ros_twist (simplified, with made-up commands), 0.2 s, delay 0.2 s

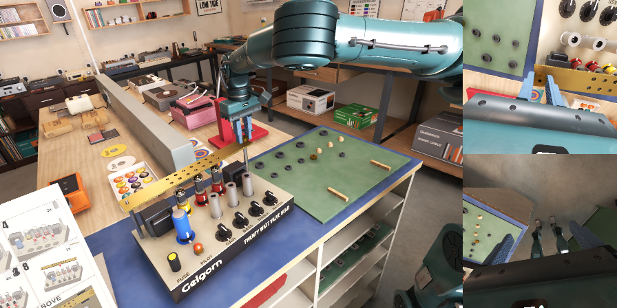R 481 -11 323, 0 0 -100, 0 -100 0, 110. L 178 665 193, 0 0 -100, -74 67 0, 23. Base. Camera -475 520 542, 82 24 -52, 21 -97 -12

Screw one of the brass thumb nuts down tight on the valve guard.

right_twist: {linear: {x: 0.000, y: 0.000, z: 0.000}, angular: {x: 0.00, y: 0.00, z: 0.00}}
right_gripper: {position: 0.110}
left_twist: {linear: {x: 0.017, y: 0.002, z: 0.009}, angular: {x: 0.02, y: -0.05, z: 0.00}}
left_gripper: {position: 0.014}
cmd_vel: {linear: {x: 0.000, y: 0.000}, angular: {z: 0.00}}
